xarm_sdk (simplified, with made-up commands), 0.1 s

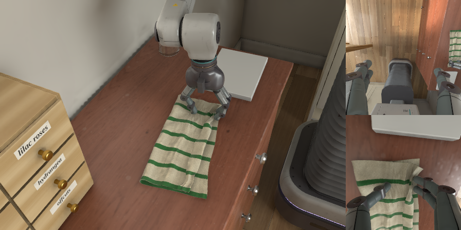R 477 -459 19, -2 7 -100, -18 98 7, 47, tips 0 -35 145, 12 29 146, -12 29 146. L 564 -35 358, 0 0 -100, 0 -100 0, 126, tips 0 75 145, 12 -74 147, -12 -74 147. Camera 1054 -234 634, -61 -35 -71, -45 89 -4
right.set_servo_cartesian([476.6, -458.7, 19.4, 175.8, -0.3, -169.7])
right.set_gripper_position(317)
right.move_thumb(0.0, -35.3, 144.8)
right.move_index(11.5, 29.2, 145.9)
right.move_middle(-11.5, 28.6, 146.0)
left.set_servo_cartesian([564.3, -35.0, 357.9, -179.9, 0.1, 0.1])
left.set_gripper_position(850)
left.move_thumb(0.0, 75.1, 145.4)
left.move_index(11.5, -74.0, 146.6)
left.move_middle(-11.5, -74.0, 146.6)

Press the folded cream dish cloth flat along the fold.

right.set_servo_cartesian([476.7, -457.8, 20.5, 175.6, -0.3, -169.7])
right.set_gripper_position(310)
right.move_thumb(0.0, -35.3, 145.8)
right.move_index(11.5, 28.7, 145.8)
right.move_middle(-11.5, 28.3, 145.9)
left.set_servo_cartesian([564.3, -35.3, 357.9, -179.9, 0.1, 0.1])
